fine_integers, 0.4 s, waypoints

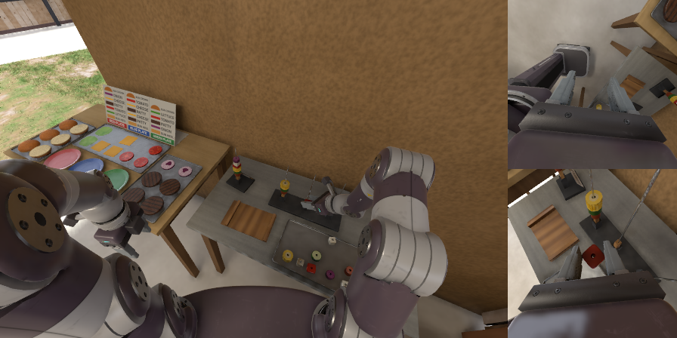R 502 -225 195, 55 43 -72, 62 -78 1, 42. L 245 310 382, 0 0 -100, 100 -9 0, 60. Base. Camera 22 0 908, 68 1 -73, 1 -100 0
50153,-22479,19505,-25527,-8970,-10432,4165,24504,31020,38198,-23195,-21144,55,5994,0,0,0

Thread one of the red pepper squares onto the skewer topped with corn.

55731,-18842,27074,-26199,-7678,-10778,3832,24495,31066,38195,-23207,-21156,61,5994,-3,-14,5
